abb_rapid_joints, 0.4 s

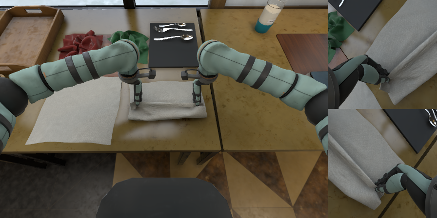R joints 62 42 -57 96 101 -111 96, 463 -122 24, -60 -1 -80, 80 1 -60, 0, tips 11 31 106, 21 37 104, 2 40 106. L joints 68 40 -63 93 102 -106 98, 465 97 23, -61 0 -80, -80 -1 61, 0, tips 12 -32 106, 21 -38 104, 3 -41 106. Torso joints 194. Base. Head 0 52. Camera 163 0 543, 46 0 -89, 0 -100 0
T_ROB_R: MoveAbsJ [62.5,41.7,-56.7,95.8,100.8,-111.5,96.4], vmax, fine, tool0;
T_ROB_R: g_MoveTo 0.0;
T_ROB_R: Set_thumb [11.0,31.1,105.7];
T_ROB_R: Set_index [20.6,37.1,103.8];
T_ROB_R: Set_middle [1.6,40.3,106.2];
T_ROB_L: MoveAbsJ [67.9,39.8,-63.3,93.0,101.7,-106.5,97.7], vmax, fine, tool0;
T_ROB_L: g_MoveTo 0.0;
T_ROB_L: Set_thumb [12.1,-32.1,105.6];
T_ROB_L: Set_index [21.3,-38.3,104.3];
T_ROB_L: Set_middle [3.3,-40.9,106.4];
Set_torso [193.6];
Set_base [0.0,0.0,0.0];
Set_head [0.1,51.5];

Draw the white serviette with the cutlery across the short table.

T_ROB_R: MoveAbsJ [62.1,41.1,-56.8,94.5,100.5,-111.1,95.4], vmax, fine, tool0;
T_ROB_R: Set_thumb [14.1,51.4,98.5];
T_ROB_R: Set_index [16.8,29.7,101.0];
T_ROB_R: Set_middle [3.6,33.5,102.7];
T_ROB_L: MoveAbsJ [67.4,39.2,-63.4,91.7,101.3,-106.0,96.7], vmax, fine, tool0;
T_ROB_L: Set_thumb [14.2,-50.2,99.1];
T_ROB_L: Set_index [15.9,-29.1,100.2];
T_ROB_L: Set_middle [4.2,-33.8,103.0];
Set_base [-0.1,-0.2,0.0];
